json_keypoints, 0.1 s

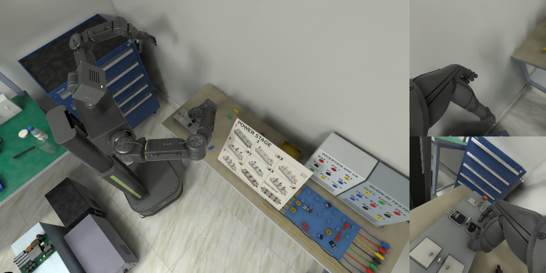R 464 -96 46, -18 -6 -98, -31 95 0, 14, tips 14 21 90, 14 58 91, 5 37 61, -8 34 54, -18 33 49. L 448 331 312, 0 0 -100, -100 0 0, 81, tips 13 10 103, 18 -89 104, 3 -90 105, -11 -90 102, -24 -88 86. Base. Camera 175 -787 1211, 21 42 -88, 83 -55 -7
{"right": {"points": [485.8, -89.1, 164.3, 469.2, -112.2, 46.5, 458.8, -79.7, 46.5], "thumb": [14.5, 20.6, 90.3], "index": [14.3, 58.1, 91.2], "middle": [4.8, 36.5, 61.4], "ring": [-8.5, 33.7, 53.9], "little": [-18.3, 32.8, 48.9]}, "left": {"points": [448.6, 331.1, 432.3, 398.0, 331.0, 312.4, 498.6, 330.9, 312.2], "thumb": [12.6, 10.4, 103.3], "index": [17.7, -89.1, 104.2], "middle": [3.4, -89.5, 105.2], "ring": [-10.5, -90.1, 102.1], "little": [-23.7, -87.9, 85.7]}, "base": [0.0, 0.0, 0.000]}

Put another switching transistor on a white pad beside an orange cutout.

{"right": {"points": [485.6, -89.1, 185.7, 469.0, -112.2, 67.9, 458.5, -79.7, 67.9], "thumb": [14.5, 20.7, 90.2], "middle": [4.7, 36.6, 61.7], "ring": [-8.5, 33.8, 55.5], "little": [-17.3, 33.0, 49.2]}, "left": {"points": [448.4, 331.1, 432.4, 397.9, 330.8, 312.5, 498.5, 330.8, 312.3]}, "base": [0.0, -0.1, 0.000]}
